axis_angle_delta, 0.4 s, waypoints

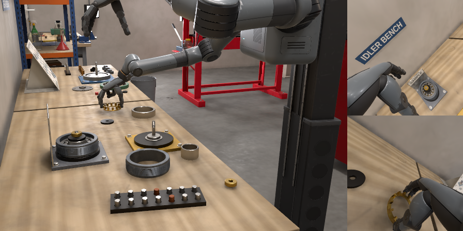R 616 -473 37, 0 -1 -100, 98 -18 0, 74, tips 17 2 124, 28 93 125, 6 93 125, -13 41 58. L 605 39 411, 0 0 -100, -100 0 0, 96, tips 17 13 122, 29 -106 123, 6 -107 125, -18 -107 121. Camera 574 1158 492, -15 -94 -30, -99 15 0

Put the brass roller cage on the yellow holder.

right position: -1.7 5.0 6.7; rotation: -0.06 0.07 -1.00 0.4; gripper: 5.9; thumb: 0.0 0.8 0.0; index: 0.0 -0.4 0.1; middle: 0.0 -0.3 0.0; ring: 0.0 0.1 -0.2
left position: -0.1 0.1 0.0; rotation: -0.02 -0.05 -1.00 0.9
